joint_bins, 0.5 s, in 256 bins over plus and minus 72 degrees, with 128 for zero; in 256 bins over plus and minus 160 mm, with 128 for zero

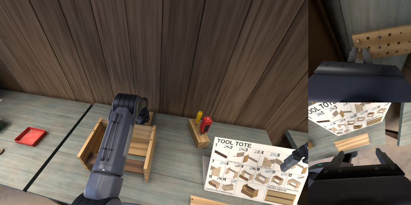R joints 16 5 12 99 -21 77 1, 390 -320 396, -1 0 -100, -1 -100 0, 100. L joints 8 71 -22 55 2 50 73, 608 348 46, 0 0 -100, 100 -3 0, 20. Torso joints 590. Base. Head 23 42. Camera 51 32 850, 68 29 -67, 38 -92 0

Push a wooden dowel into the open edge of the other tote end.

128 128 128 128 128 128 128 231 128 128 128 128 128 128 128 0 128 128 128 128 128 128
